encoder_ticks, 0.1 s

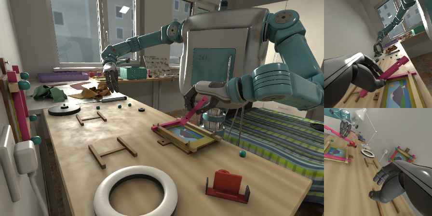R joints 15 80 -24 109 115 -34 -33, 449 -318 120, 4 35 -93, 80 55 25, 27, tips 15 25 124, 24 68 125, 6 68 126. L joints 41 29 -30 87 102 -79 -51, 454 86 117, -24 -49 -84, -17 87 -46, 10, tips 15 -36 124, 24 -61 125, 6 -61 125. Torso joints 280. Base. Camera 927 299 275, -77 -56 -30, -60 80 4
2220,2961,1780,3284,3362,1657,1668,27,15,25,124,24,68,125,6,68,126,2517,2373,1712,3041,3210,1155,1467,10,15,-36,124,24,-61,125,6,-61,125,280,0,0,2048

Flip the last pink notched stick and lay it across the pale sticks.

2250,2982,1740,3243,3215,1645,1764,28,15,25,124,24,68,125,6,68,126,2583,2379,1644,3036,3128,1095,1412,0,15,-41,122,23,-59,124,6,-58,124,280,0,0,2048
